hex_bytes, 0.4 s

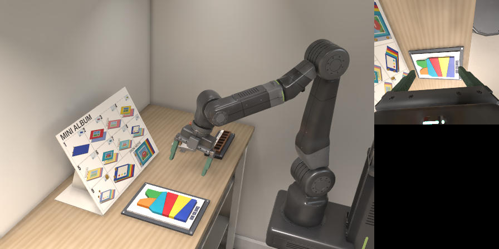R 38 760 1103, -27 96 -8, 89 21 -40, 110. Base. Camera 906, 2 48 87, 100 -5 0

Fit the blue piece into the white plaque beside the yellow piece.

done
